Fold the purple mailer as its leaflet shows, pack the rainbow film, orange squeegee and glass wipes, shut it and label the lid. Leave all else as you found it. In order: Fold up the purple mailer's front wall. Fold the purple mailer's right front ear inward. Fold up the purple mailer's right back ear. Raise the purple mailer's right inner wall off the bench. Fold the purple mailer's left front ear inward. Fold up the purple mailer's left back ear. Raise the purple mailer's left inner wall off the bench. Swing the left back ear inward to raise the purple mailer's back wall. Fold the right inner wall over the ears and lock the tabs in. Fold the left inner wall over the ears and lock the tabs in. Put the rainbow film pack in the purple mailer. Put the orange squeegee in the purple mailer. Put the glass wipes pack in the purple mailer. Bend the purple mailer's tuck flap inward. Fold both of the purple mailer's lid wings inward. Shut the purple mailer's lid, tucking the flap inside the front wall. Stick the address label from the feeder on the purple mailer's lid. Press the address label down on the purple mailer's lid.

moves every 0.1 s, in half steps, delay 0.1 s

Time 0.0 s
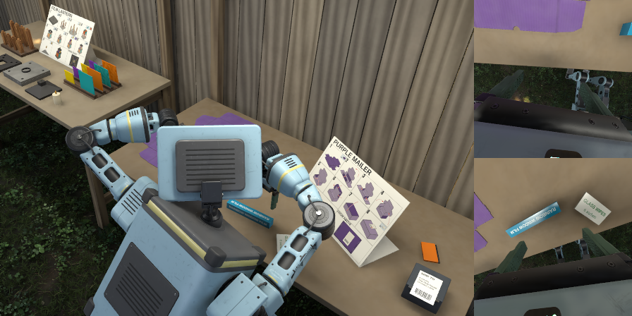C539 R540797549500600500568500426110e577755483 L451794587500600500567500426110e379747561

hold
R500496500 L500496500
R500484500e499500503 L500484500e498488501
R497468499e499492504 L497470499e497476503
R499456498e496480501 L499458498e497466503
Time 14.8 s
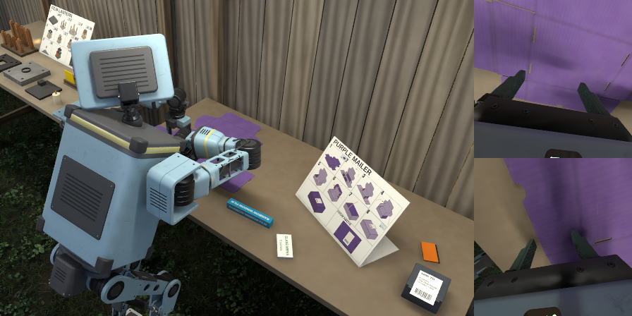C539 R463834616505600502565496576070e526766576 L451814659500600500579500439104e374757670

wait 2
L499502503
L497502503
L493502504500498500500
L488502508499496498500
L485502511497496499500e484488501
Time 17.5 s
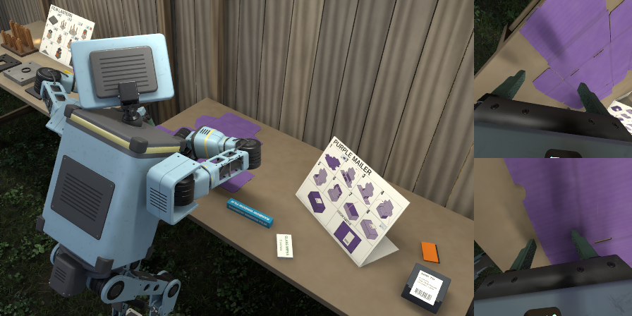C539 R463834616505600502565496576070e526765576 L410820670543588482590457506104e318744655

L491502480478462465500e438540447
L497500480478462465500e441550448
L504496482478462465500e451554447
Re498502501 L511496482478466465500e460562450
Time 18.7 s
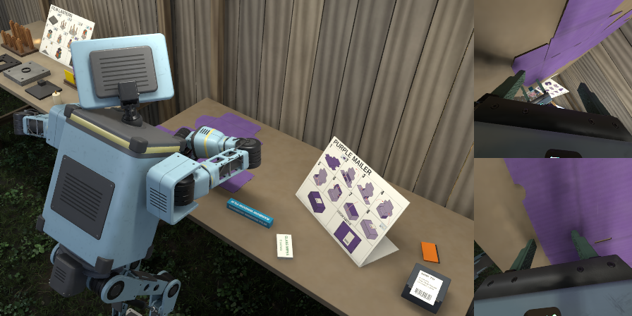C539 R463834616505600502565496576070e525765576 L416819661591541492537431562104e299780631

L532508496509518501500
L536506494509518501500
L540504493509520501500
L542504492509522503500
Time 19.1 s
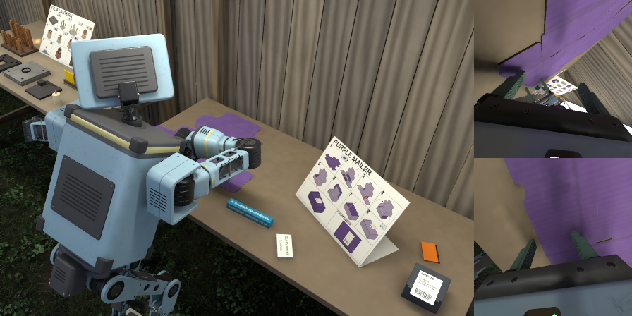C539 R463834616505600502565496576070e526765576 L423820660589542483545427552104e306790634

L544504492512522504500
L547504489514522504500e551522532
L549504488512522504500e554516535
L551504487513522506500e558514534
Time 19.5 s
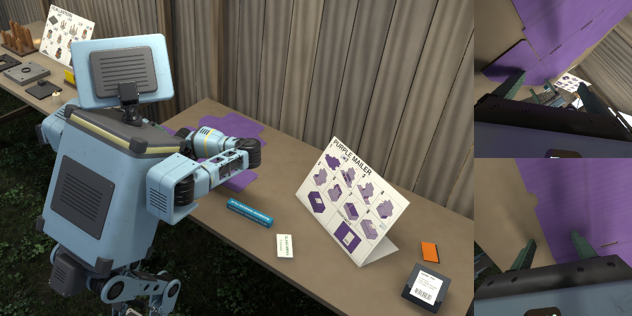C539 R463834616505600502565495576070e525765576 L432820658584547472554425537103e317796641

L550504486515524506500e562512534
L549502484515524506500e562506534
L549500482513524508500e563500536
L549498482513524508500e564494535
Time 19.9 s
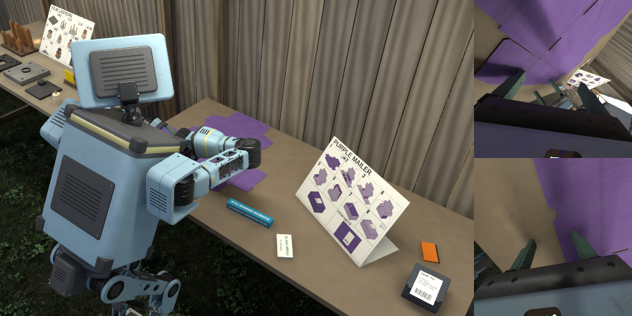C539 R463834616505600502565495576070e525765576 L443821655575554462564425519104e330798649

L544498481514524510500e564488535
L540498480513524513500e564480534
L536498482513522513500e563476532
L533496485515522514500e561472530
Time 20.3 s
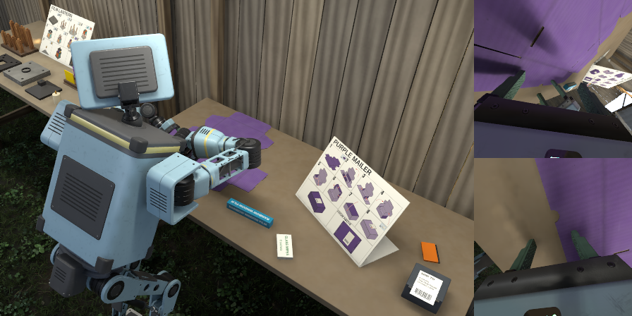C539 R463834616505600502565495576070e525765576 L453821650562564455571430499104e344796657

L529498486518522515500e560468529
L526496489518520515500e559464525
L521496493518518515500e556462522
L518496496518518517500e553460520
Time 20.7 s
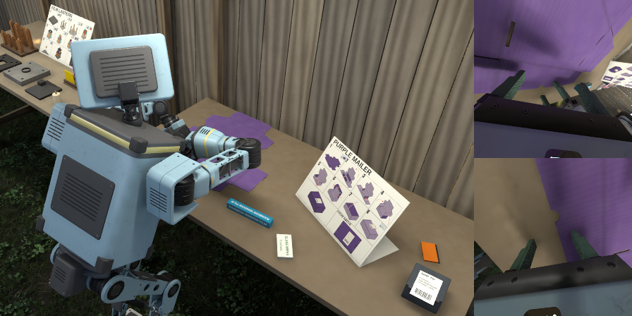C539 R463834616505600502565495576070e525765576 L459820647547576455577439479104e357789663

L515496501520516516500e552456518
L513494506520514516500e547456514
L509492509520514516500e544456511
L508492510520512515500e541456510
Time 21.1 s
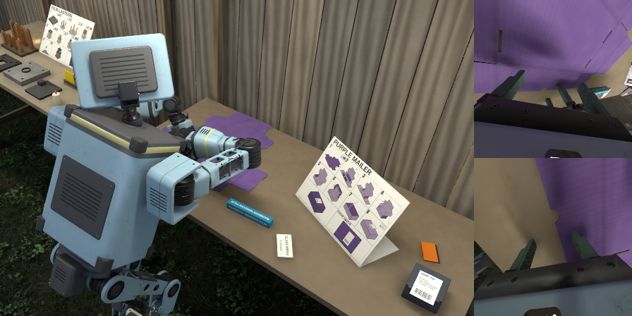C539 R463834616505600502565495576070e525765576 L463819647532587462580454461104e368780667

L507490515520510515500e539454508
L504488518520510515500e534456506
L502488518520508515500e530460503
L502488518519506513500e528462501
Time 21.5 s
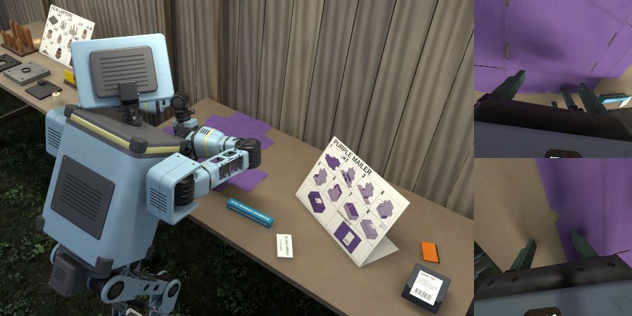C539 R463834616505600502565496576070e525765576 L464817650519595474580470449104e377770668

L502488518518506511500e523462501
L500488519516504511500e521466499
L500486519516504510500e523468499
L499488517513504508500e516472499
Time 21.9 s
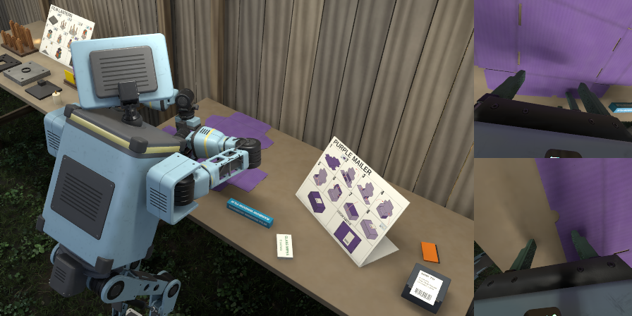C539 R463834616505600502565495576070e525765576 L464814654509599486580485442104e383762668

L499488515511502509500e514474497
L499488515511502507500e514478497
L497490511510502505500e512482498
L499494509508500504500e506486498
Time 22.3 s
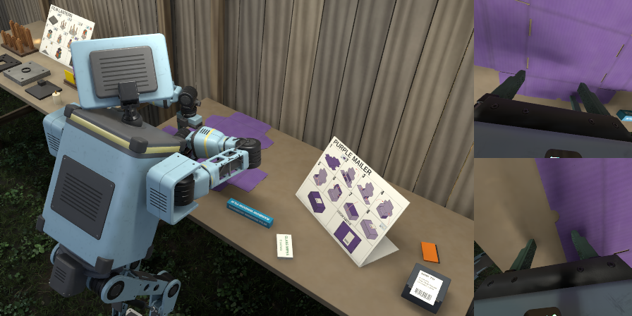C539 R463834616505600502565495576070e525765576 L464811658503600496579495439104e386756668

L500494506505500503500
L499496504
L499500504501500502500
hold
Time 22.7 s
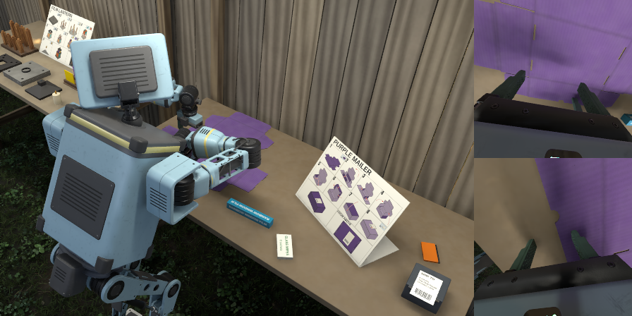C539 R463834616505600502565495576070e525765576 L464810659500600500579500439104e387754668

L500500500
hold
hold
R500482500
R500460500
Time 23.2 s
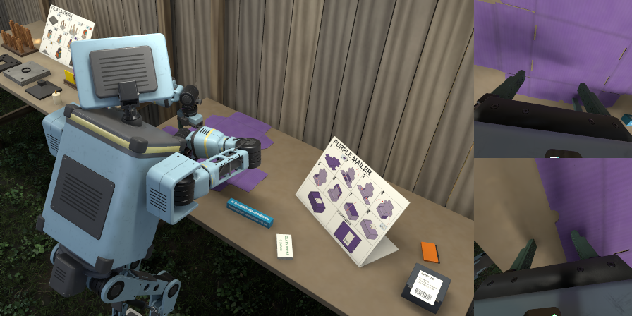C539 R463834616505600502565496576070e525765576 L464810659500600500579500439104e387754668

R500466500
R502488499
R502498499
hold
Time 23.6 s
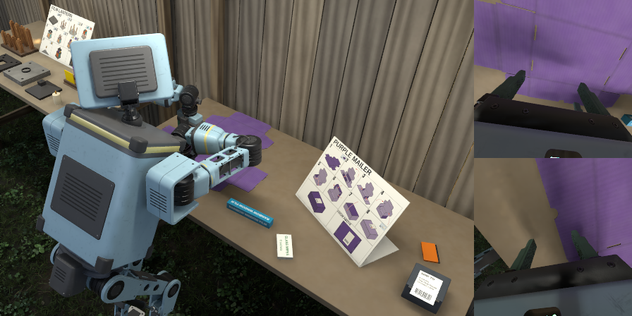C539 R463829615505600502565495576070e526762576 L464810659500600500579500439104e387754668

hold
B506495500
B515487501
B522481502
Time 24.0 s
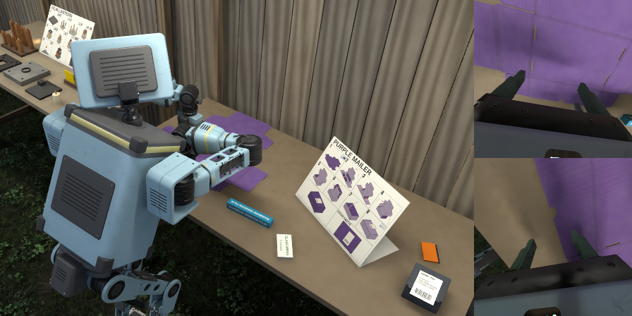C539 R465828616506600502565494576070e527762576 L465810660500600500579500439104e388754668

R507504502 B522481501
B514488501
hold
hold
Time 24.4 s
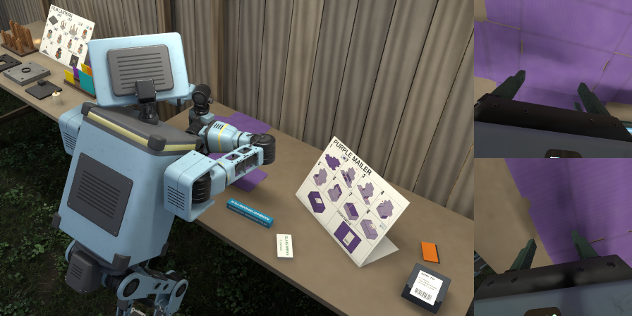C539 R476829619505600502565495576070e538762579 L476811663499600500579500439104e398754671

hold
hold
hold
hold
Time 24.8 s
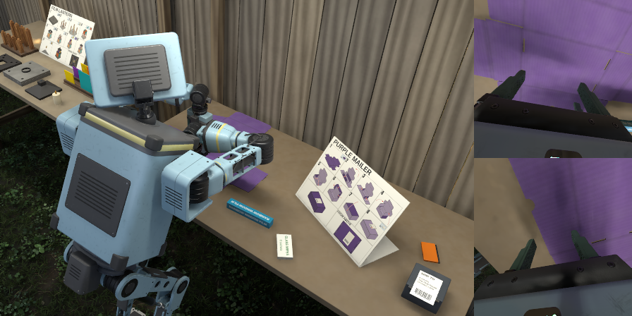C539 R474829619505600502564495576070e537762580 L474810663500600500580500439104e398754671

hold
hold
hold
R513512494500498500500 L514538491
R523522488 L526576483500498500500
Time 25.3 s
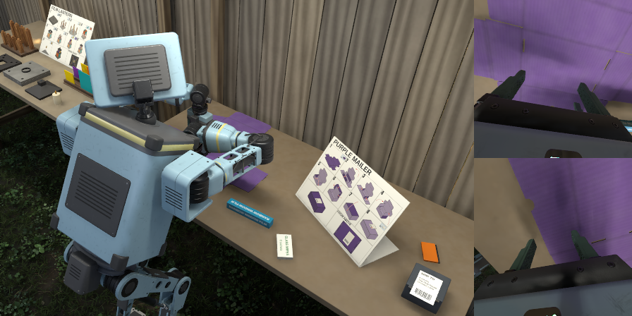C539 R474829619505600502565495576070e537762580 L474810663500600500580500439104e398754671

R522526489 L525588481
R513522494 L519576487502498499500
R503518497500498500500 L508562493e510530492
R500512500 L503548497e507518496
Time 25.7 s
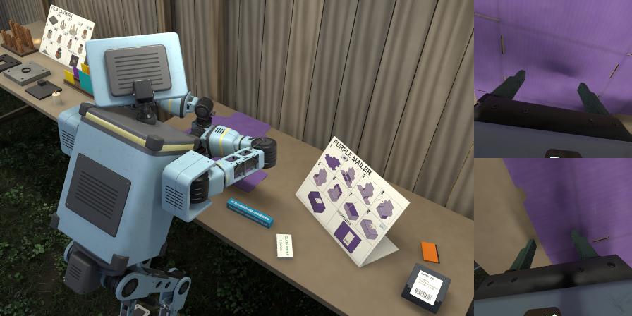C539 R478834617505600502564495577070e540764576 L479827659500600500580500440104e404763668

L502534499
L500528500
L499520503
L499524503
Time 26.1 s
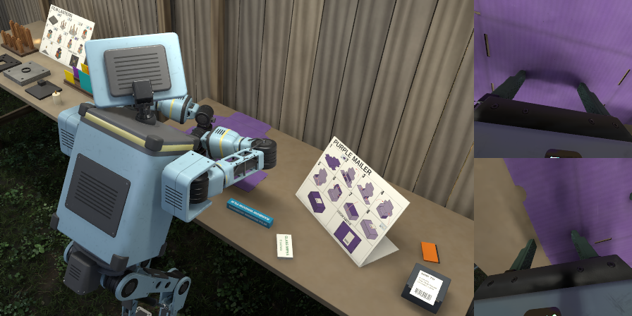C539 R478834616505600502563495577070e540765576 L480834659500600500580500441103e404766668

hold
hold
R506506504 L496530501
R509506509 L496534501
R516506516 L496536501
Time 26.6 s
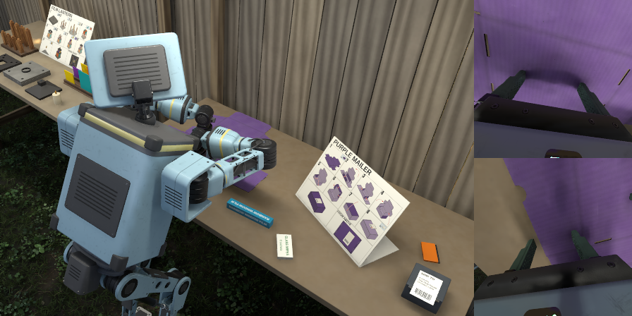C539 R478834617505600502563495578071e540765576 L480834659501600500580500441103e404766668

R520504521
R516502518
R510500511
R508496510504500499500
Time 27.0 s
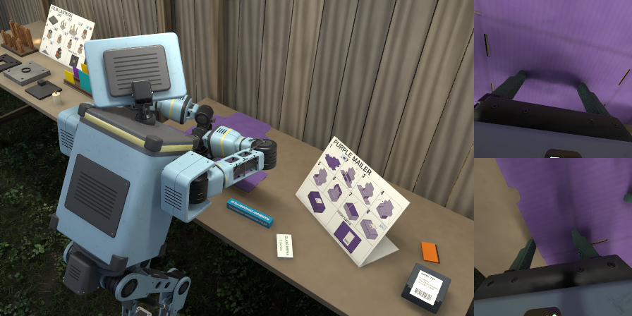C539 R480834618504600501563496578072e540765576 L480834659501600500580500441103e404766668

R508492510505500503500
R508488510
R509488509504502501500
R508492510508502506500
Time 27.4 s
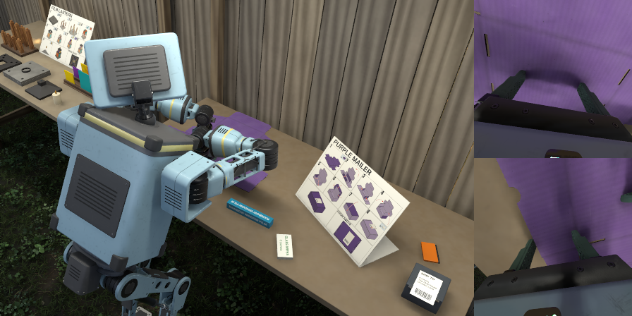C539 R480833618503600503563496578072e541765575 L480834659501600500580500441103e404766668

R508496510515500512500
R506498511518496517500
R506498511520492516500e527504461
R504496513525486506500
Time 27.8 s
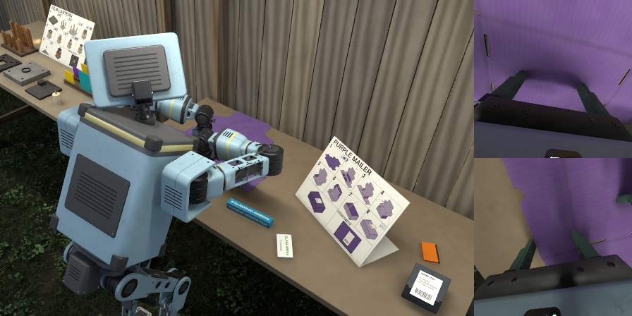C539 R480832619492599513561495579072e546766569 L480834659501600500580500441103e404766668

R501494510527484499500
R499496504516488499500
R501500504506496500500
hold
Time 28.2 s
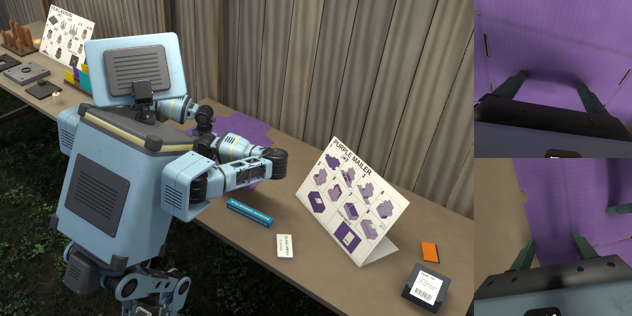C539 R480831620490596527554483582070e549766564 L480834659501600500580500441103e404766668

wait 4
R502502506
hold
hold
hold
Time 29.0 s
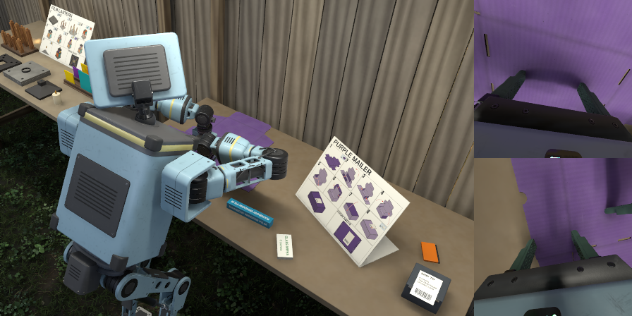C539 R480831620490596527554483582070e549766564 L480834659501600500580500441103e404766668

R499500492482510489500
R494498481464518480500
R491504484464518480500
R496516489474514485500
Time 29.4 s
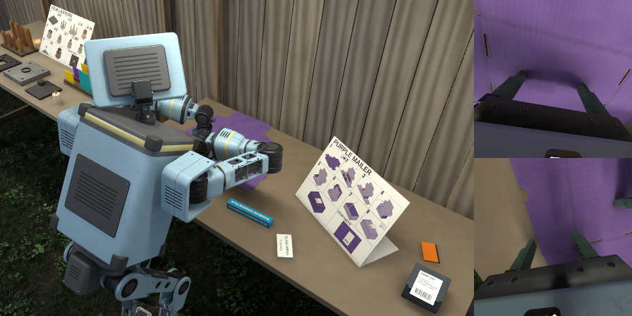C539 R479831618500599512560491580070e545764570 L480834659501600500580500441103e404766668

R500524494487508492500
R502524499495502497500
R501516504
hold
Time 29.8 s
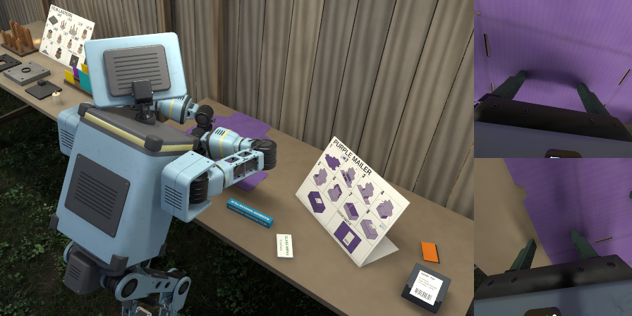C539 R479834616505600502563495577070e540765576 L480834659501600500580500441103e404766668

hold
R507508508
R511508515
R518508522
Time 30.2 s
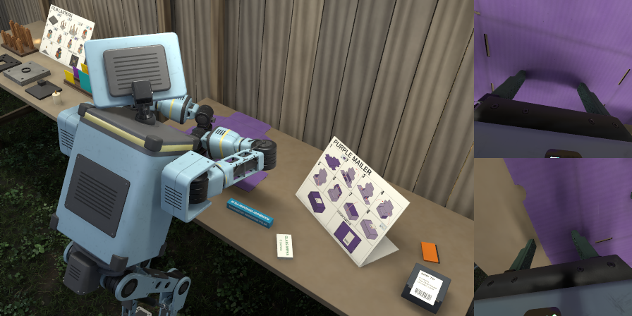C539 R479834616505600501563496578071e540766576 L480834659501600500580500441103e404766668

R519506525
R515504520
R511502513
R510498511504500501500
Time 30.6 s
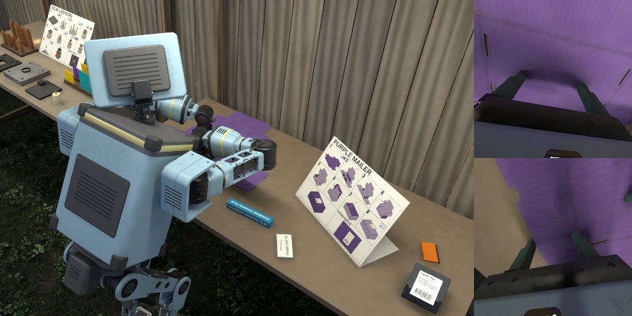C539 R480834618505600501563496578072e540766576 L480834659501600501580500441103e404766667

R510494511507500502500
R510488511e505486496
R508486512504502501500
R508492512509502508500
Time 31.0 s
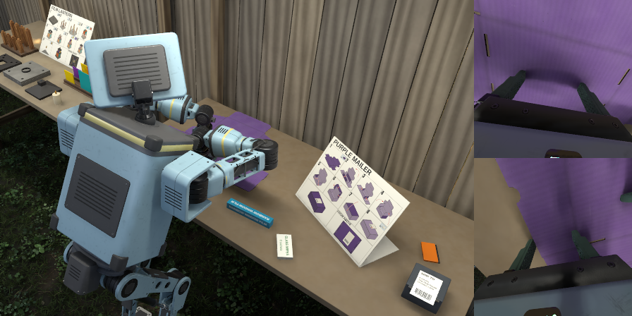C539 R481833619503600503562496578072e541765575 L480834659501600501581500441103e404766667

R508498510515500514500
R506500513520496516500
R506500513522492516500
R505496515526486508500
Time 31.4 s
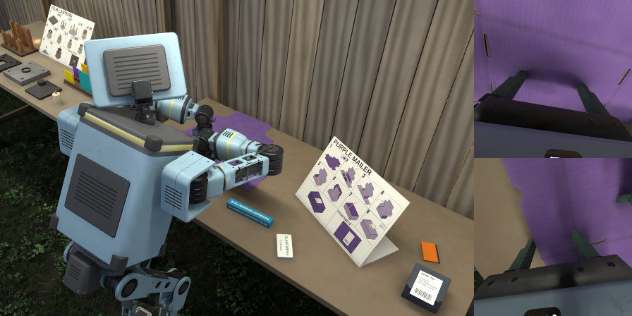C539 R481832619492599513561495579072e546766569 L480834659501600501581500441103e404766667

R505494515527484499500
R506494513520490497500
hold
hold
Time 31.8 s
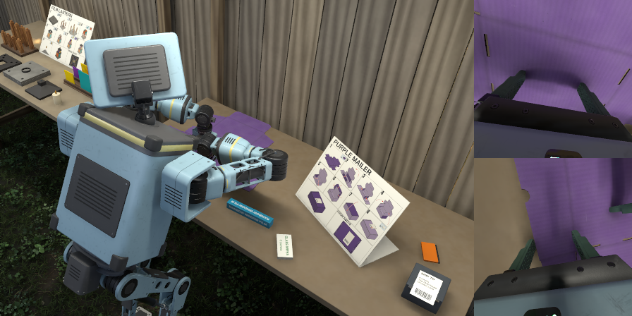C539 R480832619489596525554485583072e549767564 L480834659501600501581500441103e405766667

R511474515518498492500
R516448522532498487500
R523442530531498492500e512468485
R528450539522498497500
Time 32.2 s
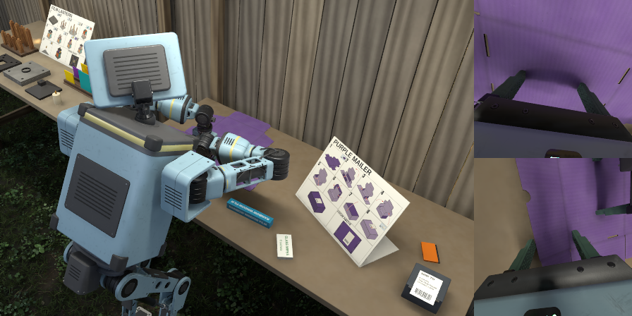C539 R481825620493593537552472581073e551765562 L480834659501600501581500441103e405766667

R536460551511500501500
R540472556501500504500
R542484556494500506500
R539492554491500509500
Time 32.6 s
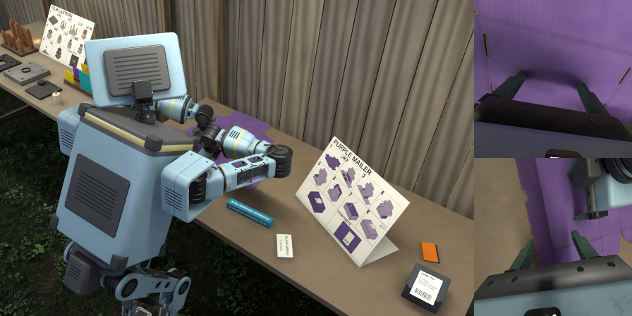C539 R487817629490591540552470580071e553760560 L480834659501600501581500441103e405766667

R539504554492500507500
R539512554493500504500
R538522551497500503500e492506513
R534530546499500503500e493508511
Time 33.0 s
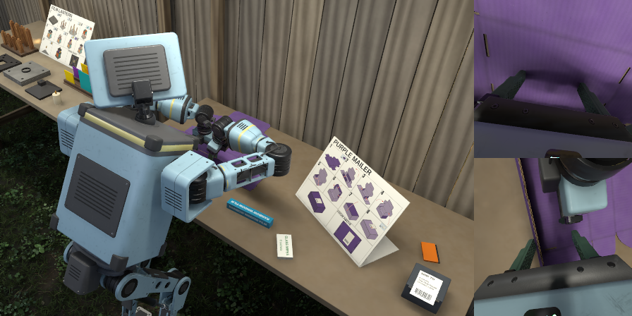C539 R495818639485593533554479582071e552760562 L480834659501600501581500441103e405766667

R526530534
R515520518
R492492488498500494500
R472468461496502489500
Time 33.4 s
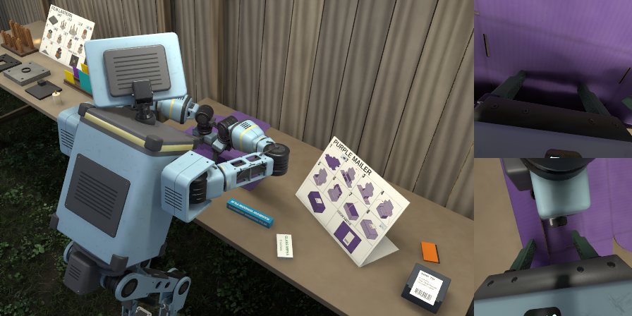C539 R498822644485593532554480582070e550761564 L480834659501600501581500441103e405766668

R467452446496502489500
R472448442494502489500
R487452437491504491500
R502462430488504489460e509456482
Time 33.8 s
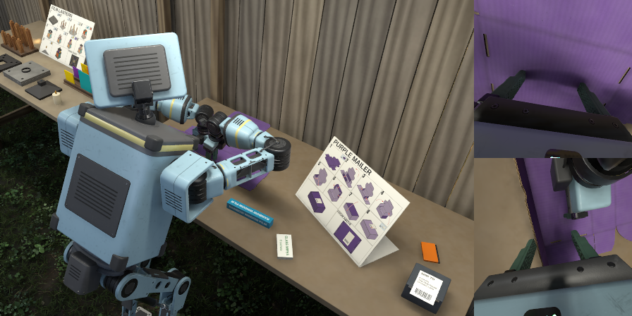C539 R491811632493596528554480582070e551755564 L480834659501600501581500441103e404766668

R511484418482506489460
R515504411479510488460
R516524421479510488460
R513534439482506489465
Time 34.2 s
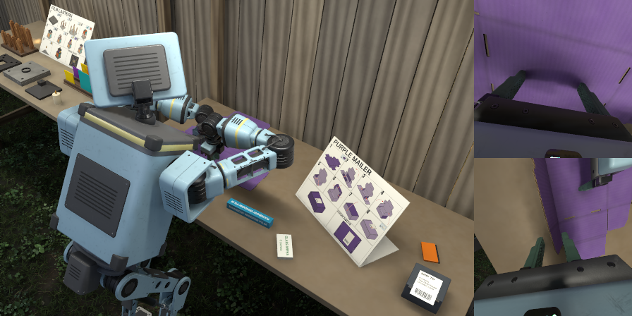C539 R493809614503599517557485581028e553748559 L480834659501600501581500441103e405766667

R506534462487504494500
R503526484
R503514497
hold
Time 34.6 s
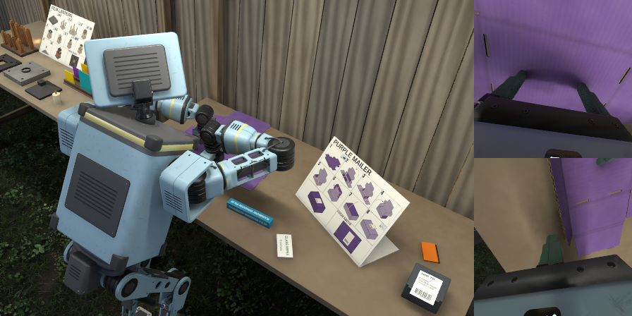C539 R494815606507599509559489580000e554750558 L480834659501600501581500441103e405766667

hold
R507536508508496510500 L493532498
R514568516516494518500 L493530498
R526562521516494518500e520542451
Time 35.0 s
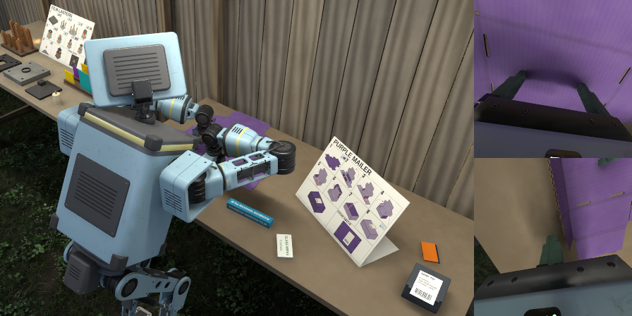C539 R495820607502599513558488581000e555753556 L480834659501600501581500441103e405766667

R533536529513496513500
R537504542507498508500
R538480557
R518470568
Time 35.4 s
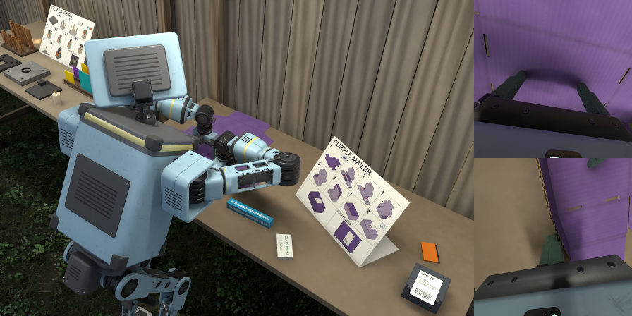C539 R502825614494598521557487581000e558759548 L480834659501600501581500441103e404766668

R493474574
R466484568e468488568
R447492557
R438500535
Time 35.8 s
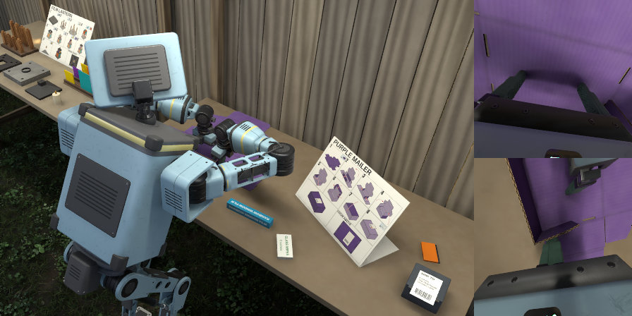C539 R499821628494598520557487581000e554756558 L480834659501600501581500441103e404766668

R437502521
R464484512
R497460509500502500500
R531446511499512503500
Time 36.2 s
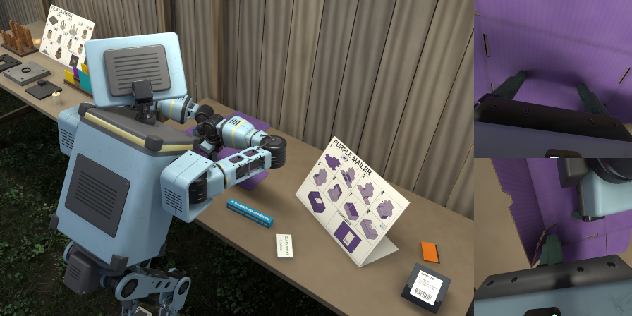C539 R489818633494598521557486581000e548756568 L480834659501600501581500441103e405766667

R556448515495524504540e514466479
R575462515493540504540
R583478517491552505540
R583490517489558506540
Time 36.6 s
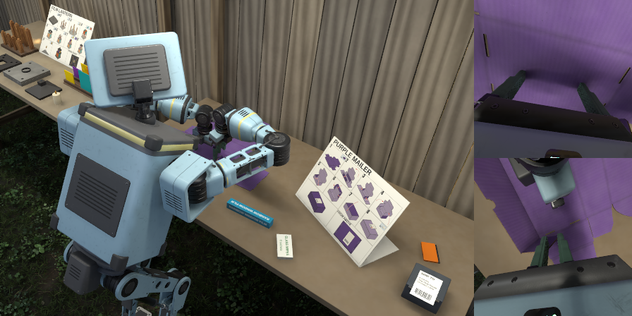C539 R502808635496598519574491566026e550750564 L480834659501600501581500441103e405766667

R578496520489560506537
R563508525490560508500
R551520532490560508500e489504518
R542526537489560506500
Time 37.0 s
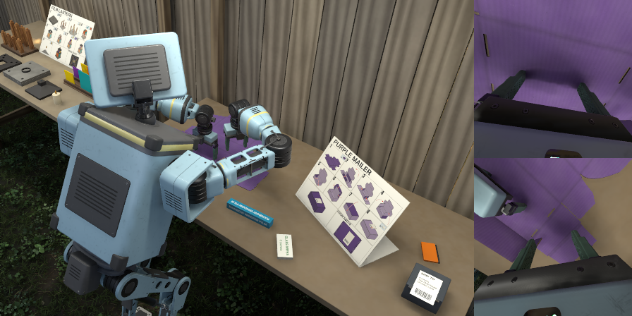C539 R518808640497599512596500527070e551750563 L480834659501600501581500441103e404766667

R539528540489560506500
R536530539489560506500
R536530539489560506500
R536532539491558505500
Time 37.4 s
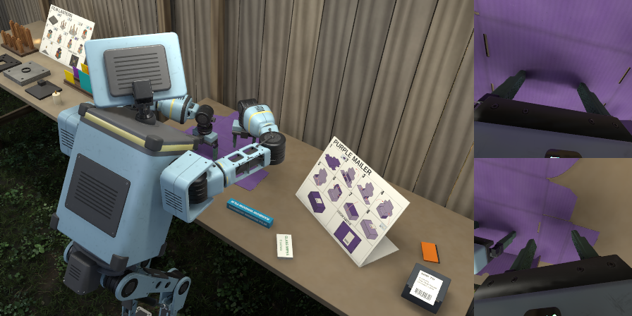C539 R526814647497600505598504481070e546753570 L480834659501600501581500441103e404766668

R536536539491552505500
R530550534493536504500e466524532
R522564528496522501500e468528530
R516568522500510500500
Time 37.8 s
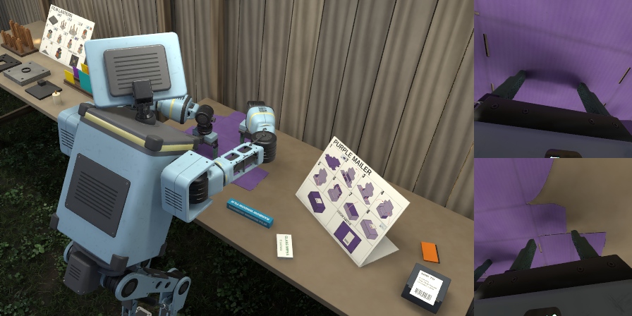C539 R533823655494600500586506449070e539758578 L480834659501600501581500441103e404766667

R511564513
R507546508
R502528506
R501512504
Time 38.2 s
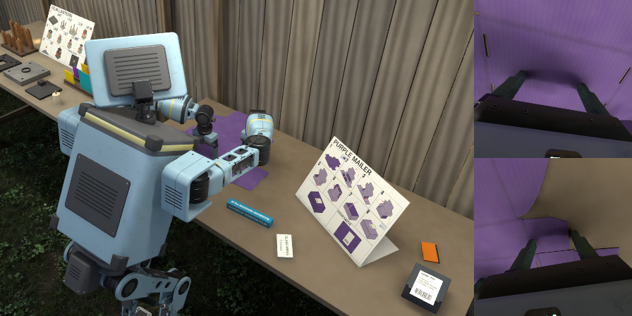C539 R534834657494600501585506447070e534765581 L480834659501600501581500441103e404766668

R501510502
hold
hold
R499510503 L494528500
R495510504
